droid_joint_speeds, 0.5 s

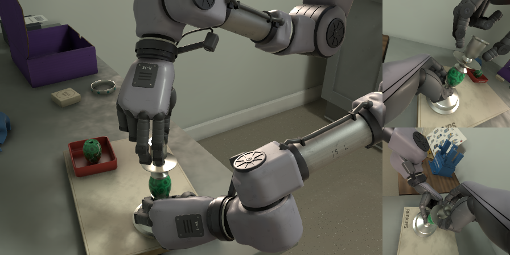R joints 27 -12 89 13 -88 -39, 585 -120 167, 0 0 -100, 71 70 0, 37, tips 15 20 124, 23 73 126, 5 73 125, -11 40 65, -27 38 59. L joints 37 -16 35 62 -45 -23, 590 -118 58, -18 -85 -50, -97 22 -3, 16, tips 15 -30 123, 21 -58 125, 5 -64 126, -12 -43 56, -28 -40 51. Torso joints 604. Base. Camera 870 392 562, -48 -71 -52, -83 56 0

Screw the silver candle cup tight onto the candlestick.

[0.59, 0.18, -0.91, 0.67, -0.66, -1.55, 0.65, 0.000, 0.006, 0.000, -0.001, -0.007, 0.000, 0.000, -0.003, 0.000, 0.000, 0.000, 0.000, 0.000, 0.000, 0.000, -0.01, 0.00, 0.01, -0.01, 0.00, 0.01, 0.99, 0.000, 0.000, 0.000, 0.000, 0.000, 0.000, 0.000, 0.000, 0.000, 0.000, 0.000, 0.000, 0.000, 0.000, 0.000, 0.000, 0.000, 0.000, 0.000]
